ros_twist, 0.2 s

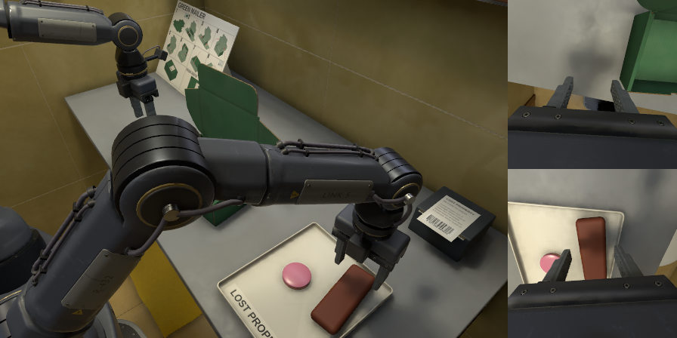R 517 -448 75, 0 0 -100, 2 -100 0, 67. L 484 191 143, 0 0 -100, -1 -100 0, 59. Base. Camera 131 -570 623, 54 54 -65, 70 -71 -1

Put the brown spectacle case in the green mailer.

right_twist: {linear: {x: 0.003, y: 0.002, z: -0.001}, angular: {x: 0.00, y: 0.00, z: 0.00}}
right_gripper: {position: 0.067}
left_twist: {linear: {x: 0.000, y: 0.000, z: 0.000}, angular: {x: 0.00, y: 0.00, z: 0.00}}
left_gripper: {position: 0.059}
cmd_vel: {linear: {x: 0.000, y: 0.000}, angular: {z: 0.00}}
